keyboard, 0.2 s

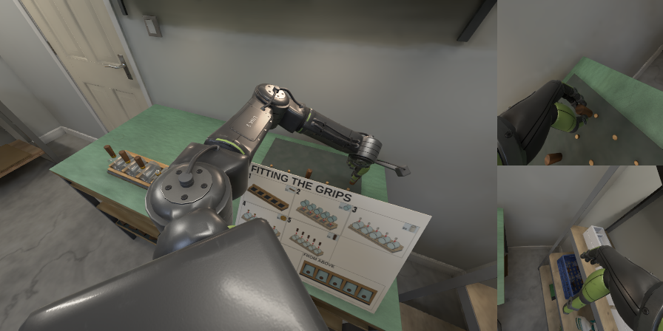R 518 112 -59, 0 100 0, 91 0 41, 96, tips 15 -12 123, 21 106 124, 4 106 125, -13 107 122, -28 104 102. L 399 526 443, 1 100 0, -66 1 -75, 13, tips 14 -33 124, 24 -62 125, 6 -60 125, -10 -41 57, -21 -40 52. Base. Head 66 46. Camera 617, 0 72 69, 100 0 0

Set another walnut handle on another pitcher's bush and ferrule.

L> a14 r39 w6 k1 q3 l2 x12 little 0 -1 -1
